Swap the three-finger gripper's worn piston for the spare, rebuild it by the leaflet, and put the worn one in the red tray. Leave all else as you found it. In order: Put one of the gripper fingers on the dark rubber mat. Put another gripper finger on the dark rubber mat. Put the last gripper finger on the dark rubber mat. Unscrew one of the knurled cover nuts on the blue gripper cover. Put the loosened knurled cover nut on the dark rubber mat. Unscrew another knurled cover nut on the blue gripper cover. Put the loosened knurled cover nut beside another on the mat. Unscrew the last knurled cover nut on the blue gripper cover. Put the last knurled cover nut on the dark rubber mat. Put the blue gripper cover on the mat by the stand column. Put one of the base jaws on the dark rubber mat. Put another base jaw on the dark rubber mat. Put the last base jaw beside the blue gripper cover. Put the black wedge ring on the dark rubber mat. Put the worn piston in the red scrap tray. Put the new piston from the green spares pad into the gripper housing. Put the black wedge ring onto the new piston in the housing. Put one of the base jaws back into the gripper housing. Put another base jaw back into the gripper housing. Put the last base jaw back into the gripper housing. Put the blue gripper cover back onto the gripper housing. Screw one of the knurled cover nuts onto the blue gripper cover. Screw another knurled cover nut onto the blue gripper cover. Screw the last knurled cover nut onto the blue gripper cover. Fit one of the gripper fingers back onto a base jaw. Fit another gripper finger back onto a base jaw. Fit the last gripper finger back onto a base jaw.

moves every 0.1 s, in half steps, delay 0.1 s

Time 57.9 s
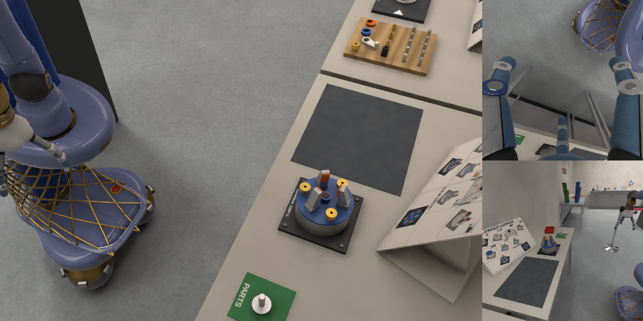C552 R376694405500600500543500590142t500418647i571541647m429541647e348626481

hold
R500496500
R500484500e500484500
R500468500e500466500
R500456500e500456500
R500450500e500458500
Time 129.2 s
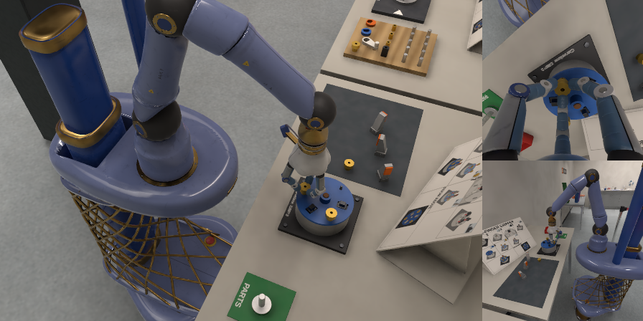C552 R534712401501600500596499529018t500483646i514510646m485508646e469602414

R500498502500384502500
R500498502500384500500e492502484
R500498502500386500500
R500498502500384500500
R500498502500384500500
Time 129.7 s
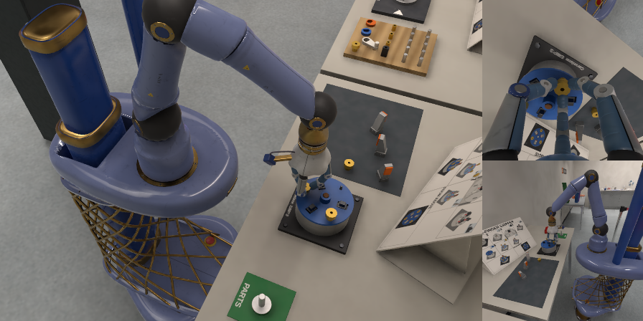C552 R534712401500600500519500598018t500483646i515509646m486508646e468602410

R500498502500384500500
R500498502500384500500
R500498502502394500500
R500498500502432500500
hold
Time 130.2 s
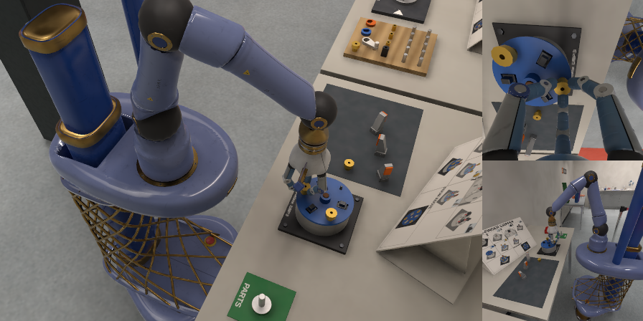C552 R534712401500600501426499567018t500482646i516509646m487509646e467603406

Rt500519490i479484486m520487486
Rt500515492i483486489m516489490
hold
Rt500516492
Rt500508496i491493495m508494495
R500498500500502500500t500501500i499500500m501500500
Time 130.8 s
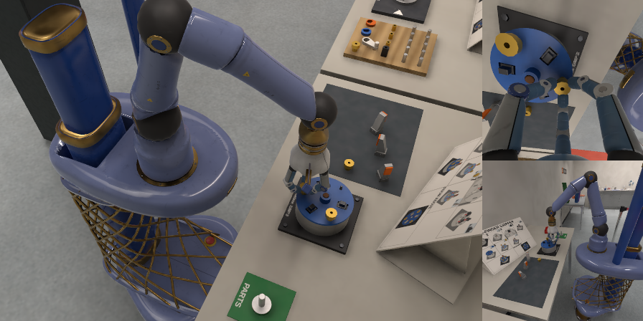C552 R534712401500600501423499564019t500482646i516508647m486509646e467603406

R500498500500512500500t500499500i500501500m499500500
R500498500500526500500t500499500i501501500m499501500
R500500500500552500500t500498499i501501499m498501499
R500500500500586500500t500498499i502501499m498501499
R500500500500608500500t500496500i503502500m495502500
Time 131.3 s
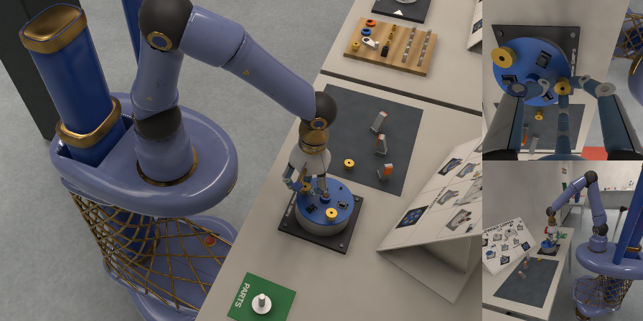C552 R534712401500600501446500584024t500479646i518510647m484511646e467603407

R498500500500618500500t500496500
R500498500500618500500t500498500
R500498500500618500500m498500500
R500500500500618500500
R500500500500616500500
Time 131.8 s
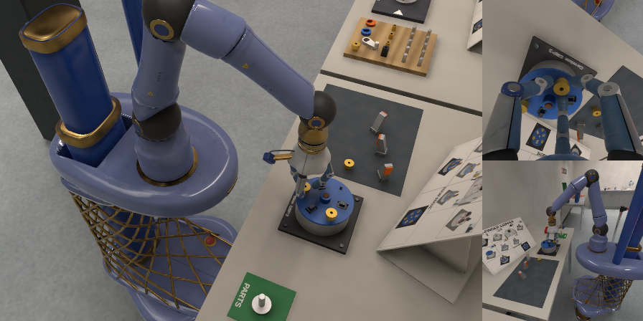C552 R534712401501600500551500586032t500476646i521511647m480512646e468602412

R500500500500618500500
R500500500500618500500
R500500500500618500500
R500498500500616500500
R500498500500616500500
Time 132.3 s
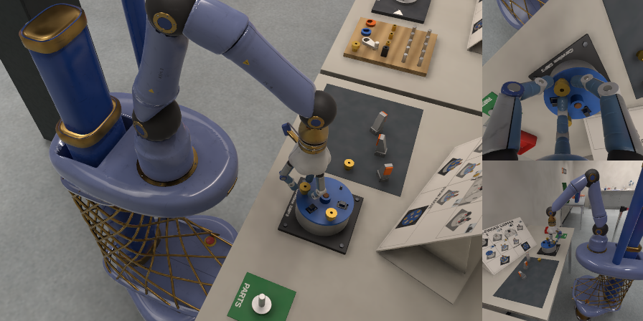C552 R534712401500600500598500480032t500476646i521511647m479512646e470601416

R500500498500616500500
R500500498500618500500
R500500500500616498500
R500500500500616498500
R498500500500618500500
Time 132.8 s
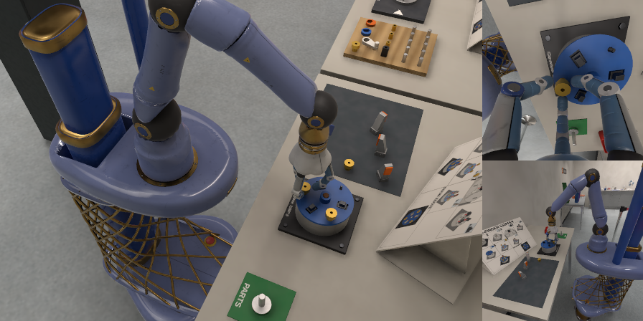C552 R534712401500600500526500403032t500476646i521511647m479512646e470601418

R500500500500618500500e500500500
R500500500500618500500
R500498500500616500500
R500498502500616500500
R500500500500616500500
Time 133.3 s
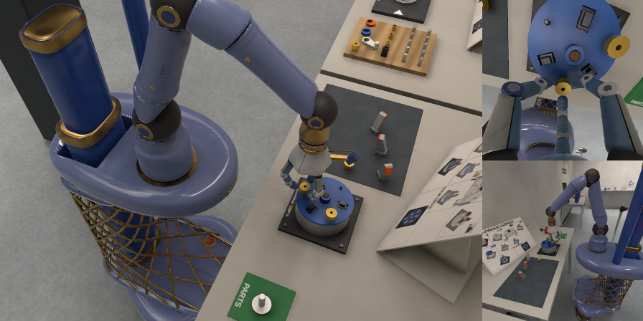C552 R534712401499600500425500434032t500476646i521511647m479512646e471601419

R500500498500618500500
R500500500498592500500
R500500500498542500500
hold
R500500500500500500500
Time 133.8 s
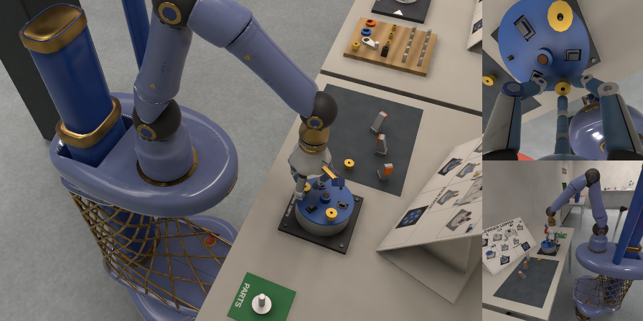C552 R534712401500600500400500492032t500476646i521511647m479512646e471601421

hold
Rt500504501i495498500m503498501
R500498500500496500500
Rt500505500i495497500m504498500
R500500500500496500500t500506500i499499500m505497500
R500500500500488500500t500506500m505497500
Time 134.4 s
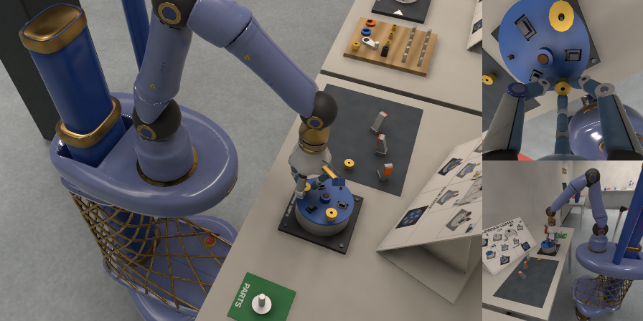C552 R534712401500600500401500490023t500481647i517510647m483510647e471601421

R500500500500474500500t500501500m505497500
R500500500500448500500t500504498i494496497m504498498
R498500500500414500500t500509496i487492494m510494494
R500500500500390500500t500513494i483489491m515492491
R500500500502384500500t500514493i482488490m517492490
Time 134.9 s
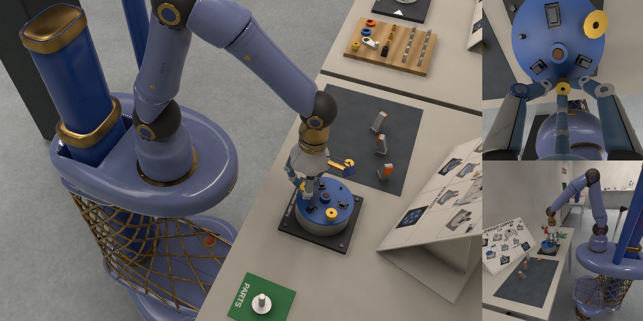C552 R534712401500600500425500434020t500482647i516510647m485508647e471601420

R500498502502382500500
R500498502500384500500
R500498502500382500500
R500498500500382500500
R500498500502384500500
